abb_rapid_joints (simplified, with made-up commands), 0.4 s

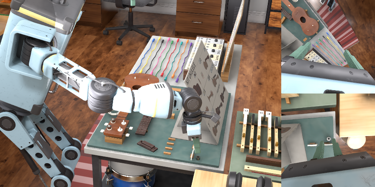R joints 96 39 -76 53 -105 74 16, 666 -400 867, 19 0 -98, -5 -100 -1, 26. L joints 151 58 -90 115 123 -110 87, 366 282 1210, 0 0 -100, -42 91 0, 110. Torso joints 439. Base. Camera 494 -1782 1878, -3 87 -49, 100 4 1
T_ROB_R: MoveAbsJ [96.5,39.3,-75.8,53.4,-105.1,74.4,16.4], v10, fine, tool0;
T_ROB_R: g_MoveTo 26.3;
T_ROB_L: MoveAbsJ [150.9,58.5,-89.8,114.5,122.9,-110.2,87.2], v10, fine, tool0;
T_ROB_L: g_MoveTo 110.0;
Set_torso [438.6];
Set_base [0.0,0.0,0.0];

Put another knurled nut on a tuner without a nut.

T_ROB_R: MoveAbsJ [95.5,38.2,-75.9,51.2,-105.7,72.0,14.5], v40, fine, tool0;
Set_base [-0.1,0.2,0.0];
